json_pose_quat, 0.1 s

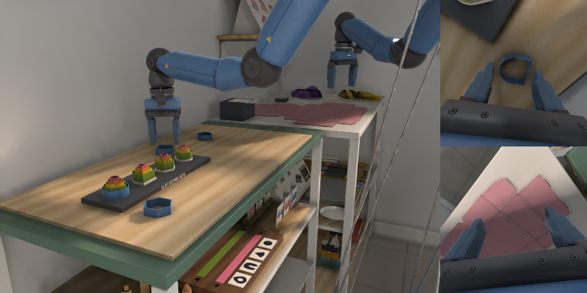R 591 -277 152, 0 0 -100, 0 100 0, 94. L 533 454 50, 0 0 -100, 52 86 0, 59. Base. Camera -490 789 335, 86 -43 -28, -45 -89 -2
{"right": {"position": [0.591, -0.277, 0.152], "rotation": [0.000, 0.000, -1.000, 0.000], "gripper": 0.094}, "left": {"position": [0.533, 0.454, 0.050], "rotation": [0.001, -0.268, -0.963, 0.000], "gripper": 0.059}, "base": [0.000, 0.000, 0.000]}

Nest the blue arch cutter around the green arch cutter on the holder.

{"right": {"position": [0.591, -0.276, 0.152]}, "left": {"position": [0.535, 0.453, 0.049], "rotation": [-0.001, -0.269, -0.963, 0.001]}}
